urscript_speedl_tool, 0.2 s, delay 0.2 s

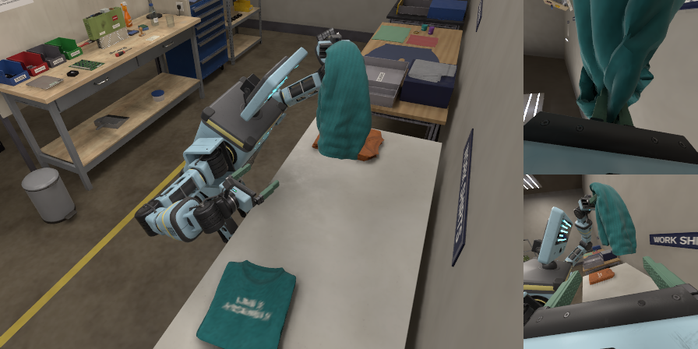R -27 707 842, 69 -9 72, 72 -1 -70, 110. L 244 467 1144, 7 -7 -99, 100 1 7, 12. Base. Camera 2013, -2 64 77, 100 3 0

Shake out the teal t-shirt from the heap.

speedl(in_tool([0.000, 0.000, 0.000, 0.00, 0.00, 0.00]), a=5) # right
rq_move(0) # right
speedl(in_tool([0.290, -0.013, 0.109, 0.00, 1.13, 0.01]), a=5) # left
rq_move(241) # left
set_base([0.000, 0.000, 0.00])
